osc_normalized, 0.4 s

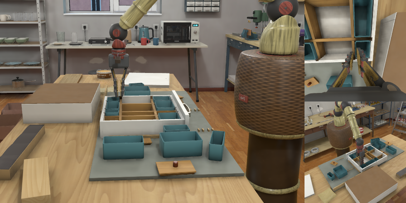R 652 -347 107, 1 0 -100, 95 -31 1, 11. Base. Camera 1140 1201 509, -38 -89 -27, -92 39 0

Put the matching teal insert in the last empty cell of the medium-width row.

[-0.243, -0.465, 0.151, 0.000, -0.006, 0.095, 0.75, 0.000, 0.000, 0.000]
